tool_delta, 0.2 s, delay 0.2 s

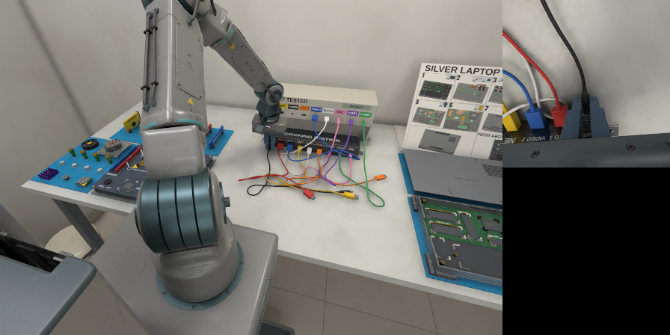R 54 525 744, 4 99 14, -96 0 29, 9. Base. Camera 550, -2 64 77, 100 3 0

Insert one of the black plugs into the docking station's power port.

R491501502500500500491 B500500500
